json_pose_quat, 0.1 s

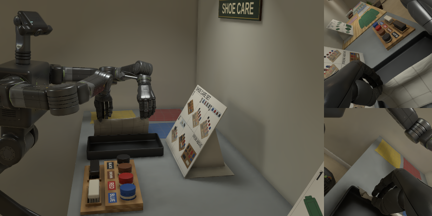R 355 -23 132, 0 4 -100, -15 99 4, 0, tips 15 39 124, 21 53 125, 4 53 125, -12 48 122, -27 49 109. L 541 2 138, 0 -1 -100, -15 99 -1, 0, tips 16 -48 120, 20 -60 125, 4 -56 124, -12 -54 122, -28 -55 109. Base. Camera 614 -1628 602, 1 97 -25, 100 -1 0
{"right": {"position": [0.355, -0.023, 0.132], "rotation": [0.001, -0.077, 0.997, 0.019], "gripper": 0.000, "thumb": [0.015, 0.039, 0.124], "index": [0.021, 0.053, 0.125], "middle": [0.004, 0.053, 0.125], "ring": [-0.012, 0.048, 0.122], "little": [-0.027, 0.049, 0.109]}, "left": {"position": [0.541, 0.002, 0.138], "rotation": [0.003, 0.075, -0.997, 0.004], "gripper": 0.000, "thumb": [0.016, -0.048, 0.120], "index": [0.020, -0.060, 0.125], "middle": [0.004, -0.056, 0.124], "ring": [-0.012, -0.054, 0.122], "little": [-0.028, -0.055, 0.109]}, "base": [0.000, 0.000, 0.000]}

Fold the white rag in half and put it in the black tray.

{"right": {"position": [0.359, -0.047, 0.115], "rotation": [0.000, -0.078, 0.997, 0.017], "thumb": [0.015, 0.041, 0.124], "index": [0.021, 0.052, 0.125]}, "left": {"position": [0.545, -0.021, 0.120], "rotation": [0.002, 0.076, -0.997, 0.005], "thumb": [0.019, -0.071, 0.107], "index": [0.020, -0.041, 0.117], "middle": [0.005, -0.049, 0.121]}}
